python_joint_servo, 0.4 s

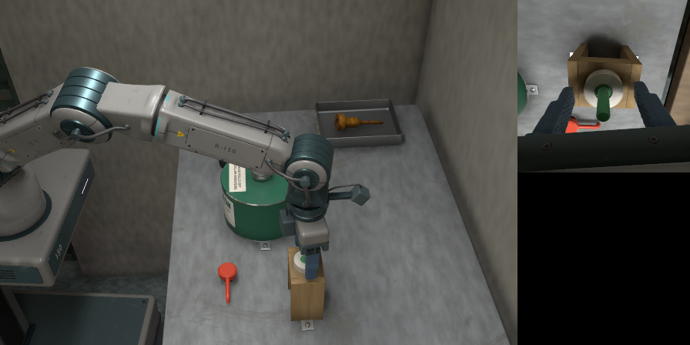R joints 25 50 21 59 -16 74 -21, 691 -169 139, 0 0 -100, 25 -97 0, 66. Torso joints 437. Camera 686 -873 993, -7 73 -68, 100 7 -3
arm.servo_j([0.437, 0.868, 0.365, 1.032, -0.286, 1.289, -0.363])
arm.gripper.move(0.066)
torso.move(0.437)

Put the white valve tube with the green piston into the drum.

arm.servo_j([0.455, 0.880, 0.401, 1.042, -0.319, 1.277, -0.345])
